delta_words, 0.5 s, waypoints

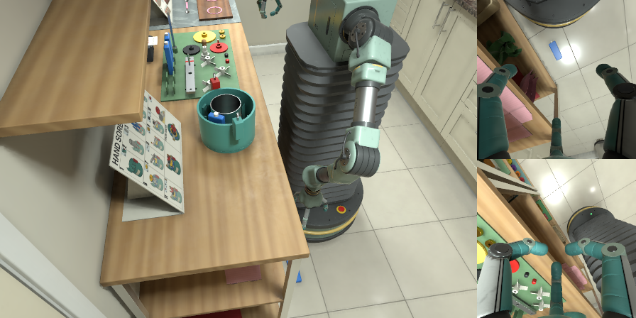R 115 772 1589, 0 100 0, 59 0 -81, 30, tips 0 -23 133, 20 11 132, -20 11 133. L 254 1212 771, 0 100 0, 98 0 18, 135, tips 0 76 147, 65 -38 147, -66 -38 147. Base. Camera 1780, -2 75 66, 100 3 0

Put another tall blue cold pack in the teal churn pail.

R right 0 ccw 1 close 1t500500500i500500500m500500500 L right 1 close 1t500500500i500500500m501501500 B501504463
